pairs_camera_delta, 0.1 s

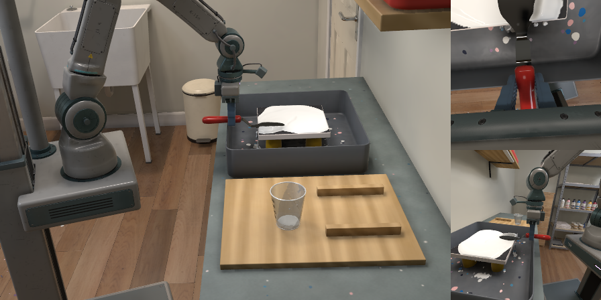R 19 -89 1542, 3 88 46, -4 47 -88, 25. Base. Camera 734, -6 -89 -46

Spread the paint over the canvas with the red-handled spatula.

position x=+23 y=+6 z=-15 rotation rx=-0.2 ry=-0.1 rz=+0.3 grip=-25
